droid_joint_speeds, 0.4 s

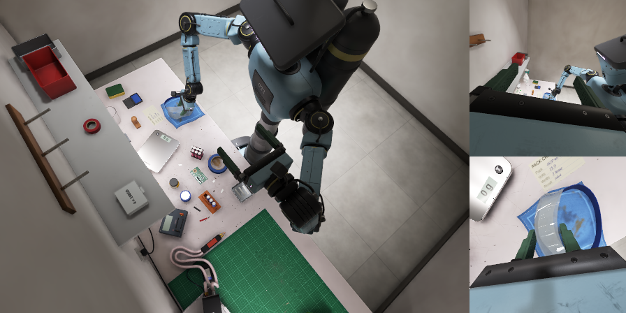R joints 60 60 -122 107 16 -51 -80, 330 -365 834, 36 -17 -92, -16 -98 12, 47. L joints 78 50 -9 91 -49 85 -21, 377 268 1603, 15 -99 -7, -99 -15 -6, 110. Torso joints 459. Camera 585 512 2213, -26 -32 -91, -88 47 8

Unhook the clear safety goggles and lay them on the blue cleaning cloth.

[-0.05, -0.04, 0.01, -0.07, -0.03, 0.03, 0.03, 0.59, 0.00, 0.00, 0.00, 0.00, 0.00, 0.00, 0.00, 0.00, 0.000]
